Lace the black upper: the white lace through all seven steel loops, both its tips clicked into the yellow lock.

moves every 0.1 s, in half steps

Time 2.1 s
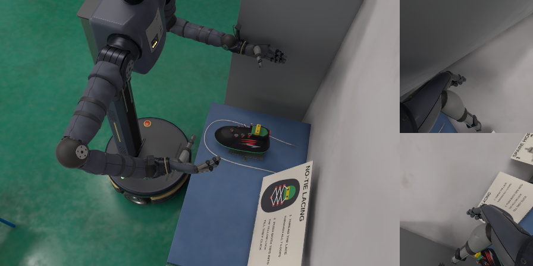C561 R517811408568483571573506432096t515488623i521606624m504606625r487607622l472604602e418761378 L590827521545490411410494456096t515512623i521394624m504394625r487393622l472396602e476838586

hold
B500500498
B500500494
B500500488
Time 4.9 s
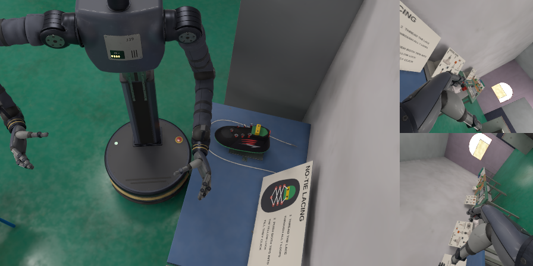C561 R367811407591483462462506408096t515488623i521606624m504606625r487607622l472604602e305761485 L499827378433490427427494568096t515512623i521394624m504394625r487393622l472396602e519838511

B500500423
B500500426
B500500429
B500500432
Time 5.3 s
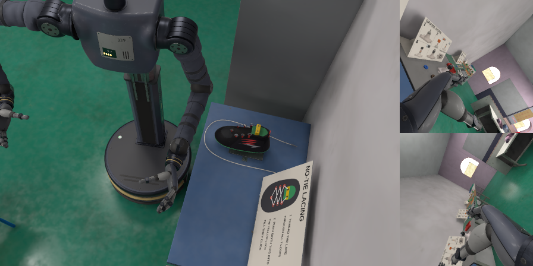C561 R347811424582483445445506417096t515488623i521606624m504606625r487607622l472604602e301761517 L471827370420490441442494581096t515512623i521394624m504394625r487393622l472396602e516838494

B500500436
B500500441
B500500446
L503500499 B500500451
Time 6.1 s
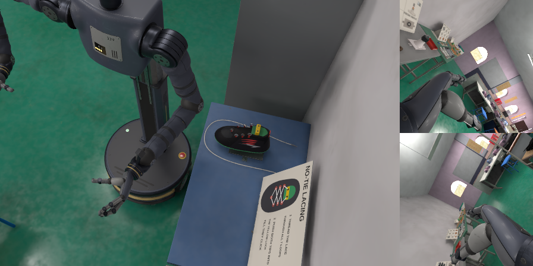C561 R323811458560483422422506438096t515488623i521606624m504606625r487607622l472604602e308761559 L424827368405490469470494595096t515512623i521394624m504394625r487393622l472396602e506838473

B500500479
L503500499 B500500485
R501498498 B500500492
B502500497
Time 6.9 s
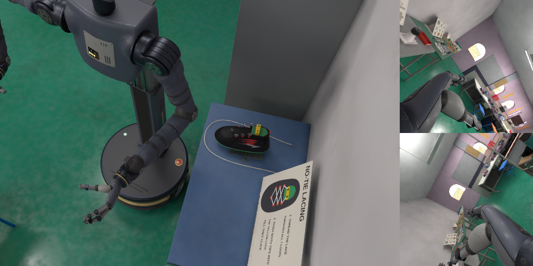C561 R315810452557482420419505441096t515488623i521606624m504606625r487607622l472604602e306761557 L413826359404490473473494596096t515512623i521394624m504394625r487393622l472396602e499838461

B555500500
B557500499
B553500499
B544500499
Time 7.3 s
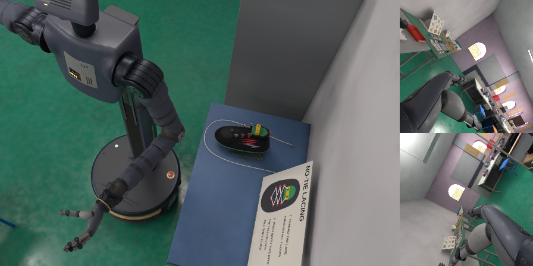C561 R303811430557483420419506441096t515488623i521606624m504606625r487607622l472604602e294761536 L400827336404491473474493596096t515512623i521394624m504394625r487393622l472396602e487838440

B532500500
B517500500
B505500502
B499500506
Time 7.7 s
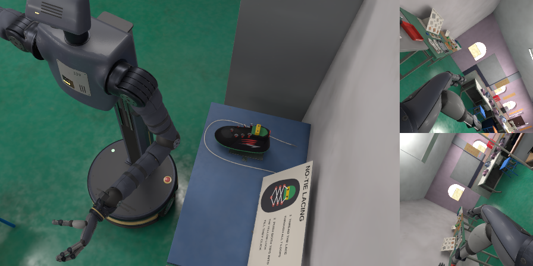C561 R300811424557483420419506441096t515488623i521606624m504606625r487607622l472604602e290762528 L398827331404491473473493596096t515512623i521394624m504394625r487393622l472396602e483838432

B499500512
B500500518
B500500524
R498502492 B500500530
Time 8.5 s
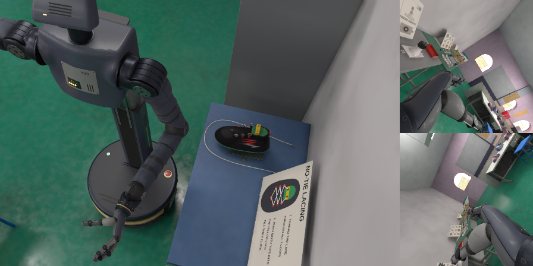C561 R312811405570483431431506428096t515488623i521606624m504606625r487607622l472604602e283762505 L424827330410490457457494590096t515512623i521394624m504394625r487393622l472396602e491838444

B500500555
B500500560
B500500564
L503498502 B500500567
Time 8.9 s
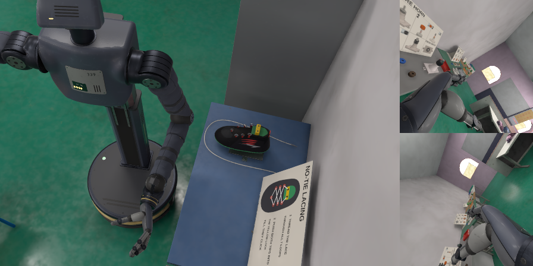C561 R329811384583483447447506416096t515488623i521606624m504606625r487607622l472604602e281762480 L454827333421490440440494580096t515512623i521394624m504394625r487393622l472396602e496838457

B500500571
L502500501 B500500574
R501500498 B500500577
B500500579
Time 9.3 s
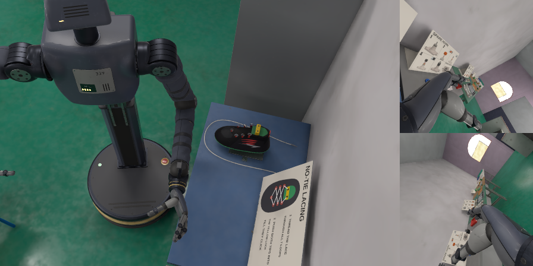C561 R353811365593483467467506406096t515488623i521606624m504606625r487607622l472604602e284762449 L486827345437490423423494564096t515512623i521394624m504394625r487393622l472396602e499838474

B500500581
L502500501 B500500583
B500500585
B500500585
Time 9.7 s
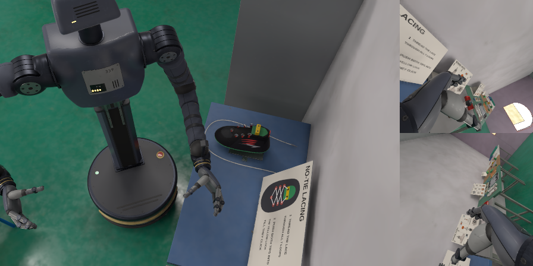C561 R384811352598483491492506400096t515488623i521606624m504606625r487607622l472604602e296762415 L518827366458490410410494542096t515512623i521394624m504394625r487393622l472396602e498838494

B500500585
B500500585
B500500585
B500500584
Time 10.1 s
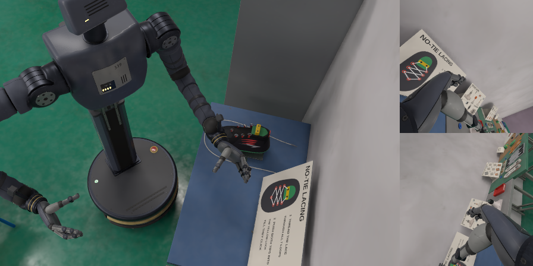C561 R413811347598483514515506401096t515488623i521606624m504606625r487607622l472604602e316762385 L541827391480490403402494521096t515512623i521394624m504394625r487393622l472396602e491838513

B500500582
B500500580
B500500578
B500500576
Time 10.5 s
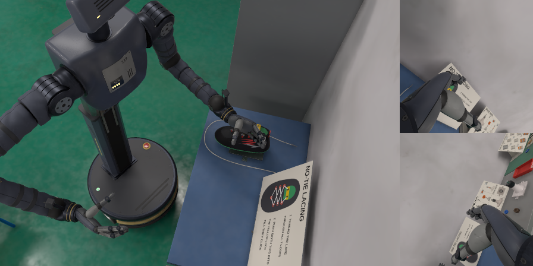C561 R450811350590483540541506409096t515488623i521606624m504606625r487607622l472604602e342762363 L561827427507490401400494494096t515512623i521394624m504394625r487393622l472396602e481838529

B500500573
B500500570
B500500566
B500500561
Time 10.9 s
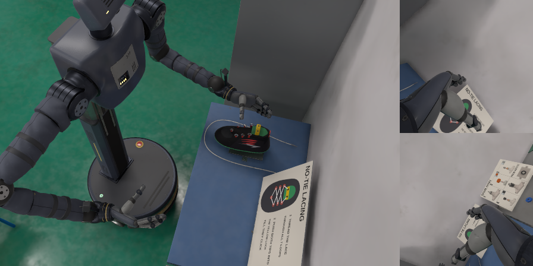C561 R476811359580483558559506420096t515488623i521606624m504606625r487607622l472604602e369762348 L568827457527490404404494473096t515512623i521394624m504394625r487393622l472396602e469838541

L498500499 B500500557
B500500553
B500500548
B500500543
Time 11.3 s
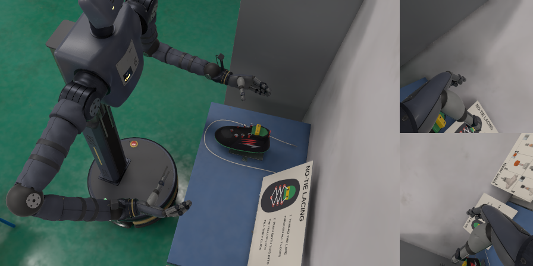C561 R494811369570483569571506430096t515488623i521606624m504606625r487607622l472604602e391762342 L570827480542490410409494458096t515512623i521394624m504394625r487393622l472396602e458838548

R497500501 B500500538
B500500532
R498500499 L501500498 B500500526
B500500520
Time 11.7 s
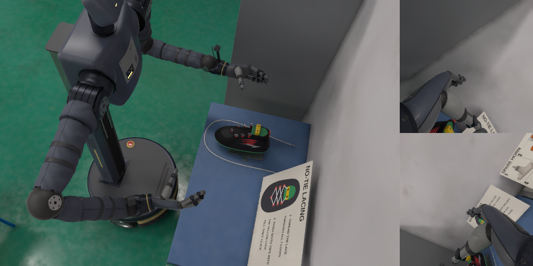C561 R504811376563483576577506437096t515488623i521606624m504606625r487607622l472604602e405762339 L569827494550490414414494450096t515512623i521394624m504394625r487393622l472396602e451838551

L499498497 B500500515
R498500499 L499498497 B500500509
hold
hold
hold
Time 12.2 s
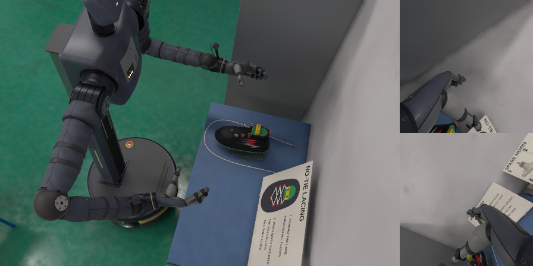C561 R506811378561483577579506439096t515488623i521606624m504606625r487607622l472604602e409762339 L569827497552490415415494448096t515512623i521394624m504394625r487393622l472396602e449838551

R500504500 L500504500
R500514500e500514500 L500514500e500514500
R500526500e500526500 L500526500e500528500
R500538500e500538500 L500538500e500538500
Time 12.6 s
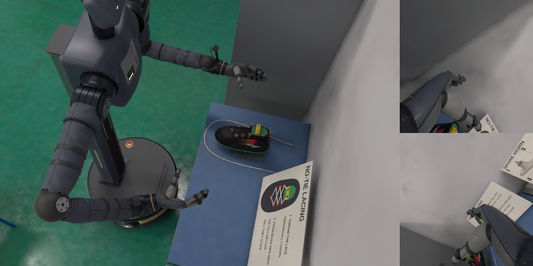C561 R506815377561483577579506439096t515488623i521606624m504606625r487607622l472604602e409765339 L569831497552490415415494448096t515512623i521394624m504394625r487393622l472396602e449841551

R500546500e500548500 L500548500e500540500
R500550500e500552500 L500552500e500542500
R500544500e500546500 L500544500e500542500
R501540503e500542500 L499538502e500542500
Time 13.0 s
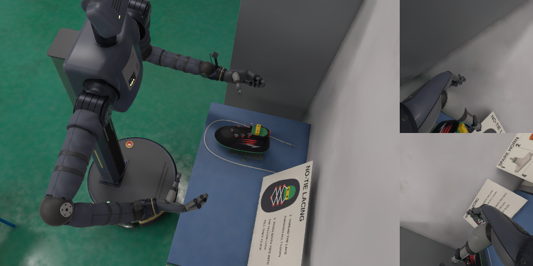C561 R506825377561482577579506438096t515488623i521606624m504606625r487607622l472604602e409775339 L569841497552490415415494448096t515512623i521394624m504394625r487393622l472396602e449850551

R501542503e500544500 L501542503e499542502
R500544500e500544500 L501544503e500542500
R501540498e500540500 L500540500e500542500
R500540500e500540500 L500540500e500542500
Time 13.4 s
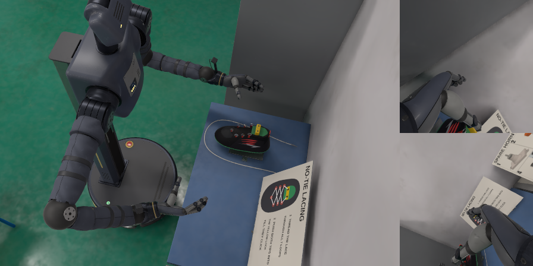C561 R506835378561483577579506438096t515488623i521606624m504606625r487607622l472604602e409785339 L569851497552490415415494448096t515512623i521394624m504394625r487393622l472396602e449859551

R500542500e500542500 L500542500e500542500
R500540500e500540500 L499540502e500542500
R500540500e500540500 L500540500e500542500
R499538502e500538500 L500538500e500542500
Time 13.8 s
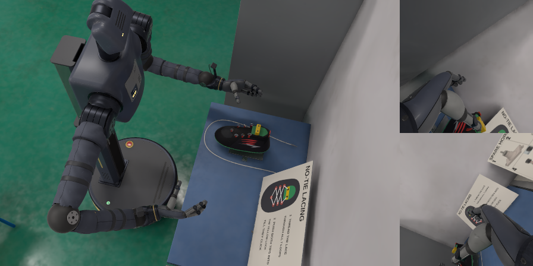C561 R506844378561483577579506438096t515488623i521606624m504606625r487607622l472604602e409794339 L569860497552490415415494448096t515512623i521394624m504394625r487393622l472396602e449869551

R500530500e500530500 L500530500e500542500
R500518500 L500518500e500530500
hold
hold
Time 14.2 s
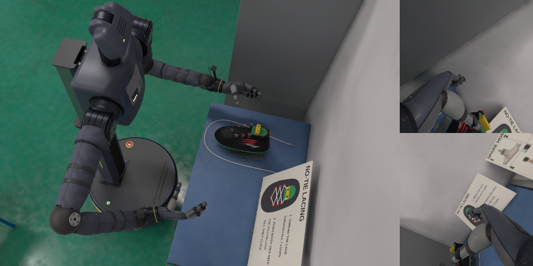C561 R506847378561483577579506439096t515488623i521606624m504606625r487607622l472604602e409798339 L569863497552490415415494448096t515512623i521394624m504394625r487393622l472396602e449875551

hold
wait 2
Li499500500m500504500
Li498500500m500524497r500516501l500505502
Li496500500m501551480r500543492l502529507
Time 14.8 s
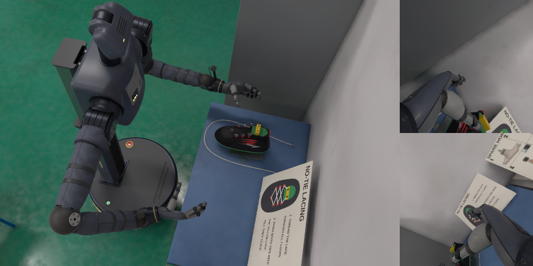C561 R506847378561483577579506438096t515488623i521606624m504606625r487607622l472604602e409798339 L569863497552490415415494448096t515512623i520394624m504401625r487396622l472397603e449875551

Li495500500m502555456r502562465l506558491
Lm502535456r503549448l507559463
Lm501513473l505534455
Lr501504480l501508466
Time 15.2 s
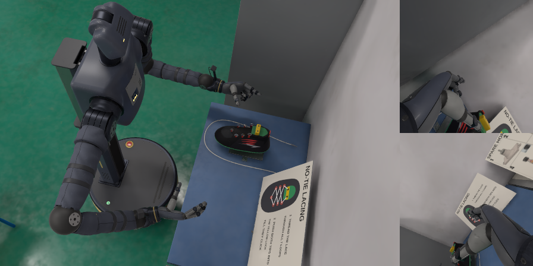C561 R506847378561483577579506438096t515488623i521606624m504606625r487607622l472604602e409798339 L569863497552490415415494448071t515512623i515396624m506456579r490461575l479462574e449875551

Lm500501495r500500495l500500489
Lr500499495l501500495
Ri499500500m500496500 Lr500500498
Ri497500500m500476497r500484501l500495502 Lr500500498l500499498
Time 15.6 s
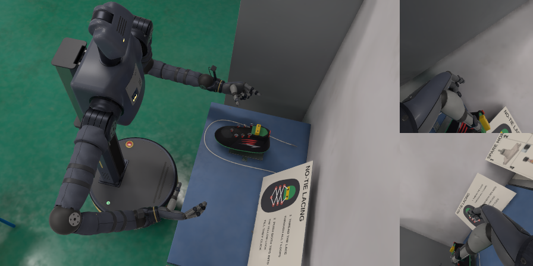C561 R506847378561483577579506438096t515488623i521606624m504606625r487607622l472604602e409798339 L569863497552490415415494448071t515512623i515396624m506457575r490460567l479462560e449875551

Ri496500500m501449480r500456492l502471507 Lr500500499
Ri495500500m502445456r502438465l506442491
Rm502465456r503452448l507441463
Rm501487473r502478457l505466455
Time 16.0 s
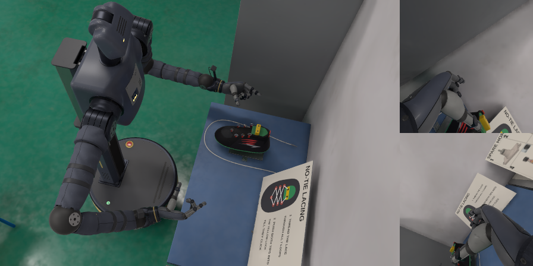C561 R506847378561483577579506438073t515488623i516605624m506546586r489543590l478546594e409798339 L569863497552490415415494448071t515512623i515396624m506457574r490460567l479461560e449875551

Rl501493468
Rm500499495r500500495l500501489
Rr500500498
Rr500500498l501500498
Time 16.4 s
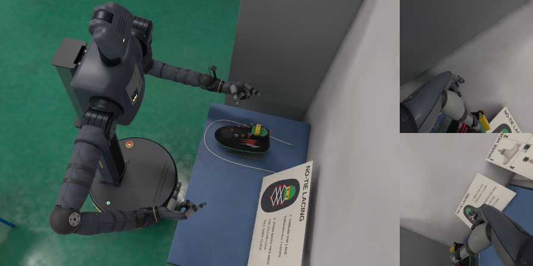C561 R506847378561483577579506438072t515488623i515605624m506543576r490540569l479539563e409798339 L569863497552490415415494448071t515512623i515396624m506457574r490460567l479461560e449875551

Rr500500498
Rr500500498l500500498
Rl500500498
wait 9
R499504509499498502500t500508502i500486502 L500500500503500499500t500492501i500508501
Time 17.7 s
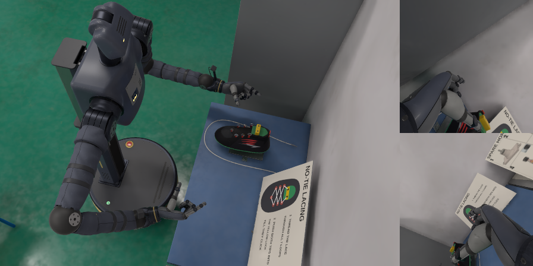C561 R506847378561483577579506439072t515488623i515605624m506544574r490540567l479539560e409798339 L569863497552491415415494448070t515512623i515397624m506457574r490460567l479461560e449875551

R500508519498494503500t500512501i500483498 L498498499506502499500t500488501i500512501
R498516532494490506500t500511501i500485496 L498496499508504498500t500488501i500511500
R497524546493486507500t500510498i500488486 L497496501511506498500t500489498
R494534562489482510500t500509494i501488485 L496496500515508495500t500489491i500508489
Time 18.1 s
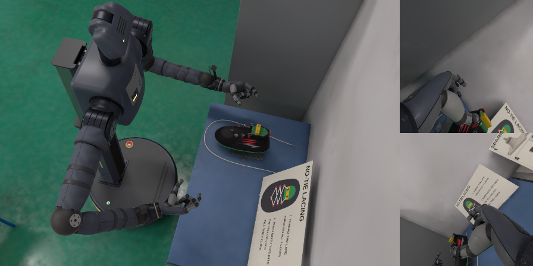C561 R505852386555489583583507445045t515503624i515582616m506544574r490540567l479539560e409801339 L568863497549496413413499451048t515496624i515410625m506457574r490460567l479461560e450874555

R492540573485478512500t500512486i501489488 L495494497520508494500t500486483i500512482
R490542579484474514500t500511484i501490495 L493494496523510493500i501511484
R488542582483474513500t501511488i501490499 L493494496523512493500t501489490i501509491
R485544583479474510500t501512494i501488500 L494496498525510494500t501489496i501510498
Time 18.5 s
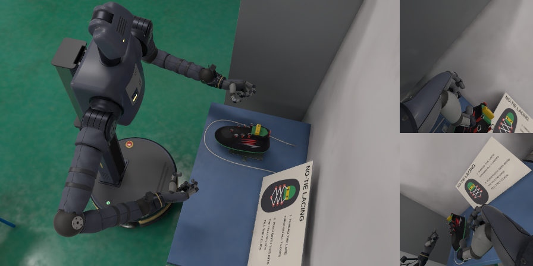C561 R503861402541502591591510459027t516516608i517571608m506544574r490540567l479539560e410808340 L567862496543507410410510457028t516484608i516424608m506457574r490460567l479461560e454870564

R483542582476474508500t501511498i500495500 L493496500525510494500t501490499i501512500
R482542576474474507500t501511499i501495500 L491496499526512493500t501491499i501511500
R483542572474474507500 L491498499526510493500t501494500i501505500
R485538569471476505500t501506500 L491498499528510494500t501496500i501504500
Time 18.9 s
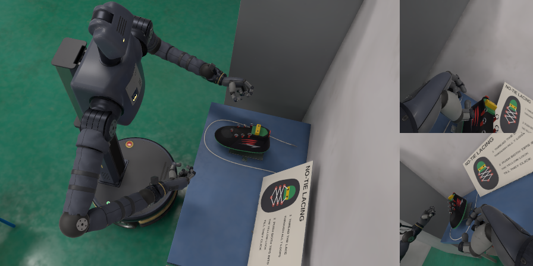C561 R499872421520524595597509477009t517530606i518563608m506543574r490540567l479539560e411817342 L564862495537524410408523469009t517471606i518436608m506457574r490460567l479461560e458865574

R488536564470478502500t500500499i501494498m500500499r500501499l500500499 L488498500528510494500t500500501i500501499
R488534559469480500500t500498500i500499500m501500500l501500500 L489500502528510494500t500500498i501508497m500500499r500499498l500500499
R490532553468482498500t500500499i500498499m501500500l501500500 L489500502528510494500t500500499i500501500m500499500r500500499l501500500
R494528546465484495500t501510496i501492496m500500498r500500498l500500498 L489500502528510494500t500496498i500504499m500500499r500500499
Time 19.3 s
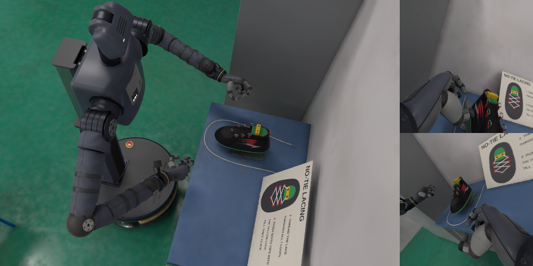C561 R496880434507546589599505490007t517530606i518560607m507543574r490540566l479539559e414825344 L562863496532541415408534482007t518470605i518440607m506456574r490460565l479461559e462857583

R499526542467486493500t500502500i499502500m499500500r500500501l500500501 L488502504528510494500t501487495i502509495m500500497r500500498l500499498
R504522535467488493500t500500501r500500501l500500501 L488504507529510492500t500498501i500498501m500500501r500500501l499500500
R508518531466490490500i499506503r500500501l500500501 L488504507530510493500t500502502i499495502r500500501l500500501e524454537
R515512524465494487500m500500501 L488504507529508495500e523454534
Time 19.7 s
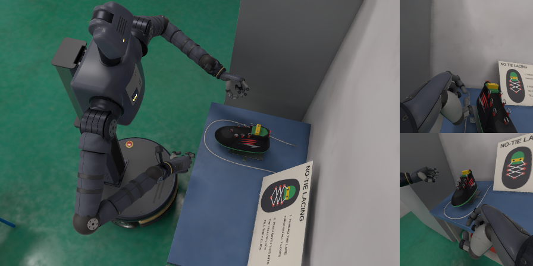C561 R497886441503567575600497498005t518532606i518562608m506543574r490540566l479539560e416836349 L559864498529558424409541497003t518466606i518439607m506456574r490460566l479461560e467849590

R518508521466496486500 L487504509528508494500
R521502516466500486500 L487504509528508494500
R526494512467502484500 L488504511529508495500
R531488508467504481500 L490506512529508495500
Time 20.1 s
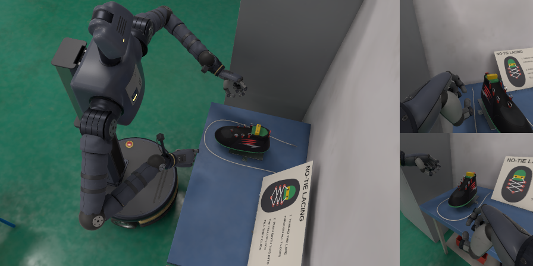C561 R503886443512582555599485500006t518532606i518562608m506543574r490540566l478539560e418846355 L557866501528572436411544511006t518468606i518438608m506456575r490460566l479461560e471840596

R533482504470508481500 L487506513529508495500
R532476502471510479500 L487506513529506495500
R532470499472512480500 L488504516529506495500
R534464495475514479500 L488506516529508495500
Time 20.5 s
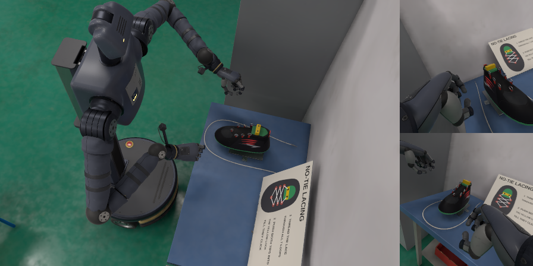C561 R511881442528589535596471497006t518532606i518562608m506543574r490540566l478539560e421855363 L554868504529583452414544526006t518468606i518438608m506456575r490460566l479461560e474832600

R534462495478516479500 L489508514527508496500
R529472499482514484500 L488516511523512498500
R523486505485508486500 L487522506520518498500
R520502513489502491500 L488530500513522499500
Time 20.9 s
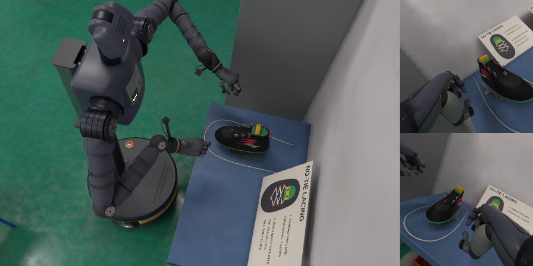C561 R517876442541589520591459494006t518532606i518562608m506543574r490540566l478539560e425861371 L551872507526589463419541542006t518468606i518438608m506456575r490460566l479461560e477825602

R516518520493496496500 L487538494507526500500
R513532525498492499500 L487546487503532502500
R511542528501488503500 L488548485501536503500
R507538526501490503500 L491540487501530503500
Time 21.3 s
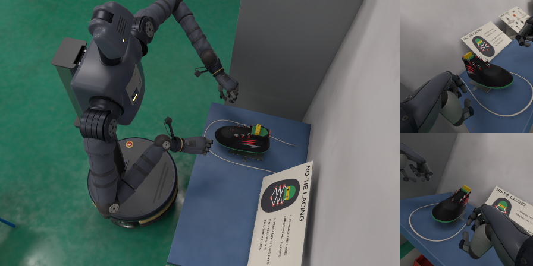C561 R520883447540589521591459501006t518532606i518562608m506543574r490540566l478539560e427864374 L548882504516590461431539561006t518468606i518438608m506456575r490460566l479461560e482822601

R504528519502492501500 L494530491499520502500
R502524515502492501500 L492524490499518502500
R502522515501494503500 L492524490499518502500
R505522515501494503500 L493524488499518502500
